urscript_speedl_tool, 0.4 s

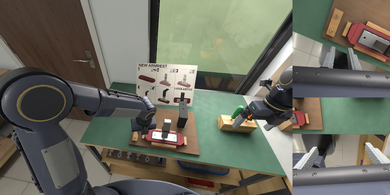R 405 418 257, 0 100 0, 100 0 -6, 110. L -19 581 321, -7 99 10, 99 5 16, 28. Base. Camera 718, 0 71 70, 100 0 0

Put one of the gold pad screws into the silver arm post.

speedl(in_tool([0.000, 0.000, 0.000, 0.00, 0.00, 0.00]), a=5) # right
rq_move(0) # right
speedl(in_tool([0.053, -0.074, 0.155, 0.09, 0.34, -0.88]), a=5) # left
rq_move(190) # left
set_base([0.000, 0.000, 0.000])
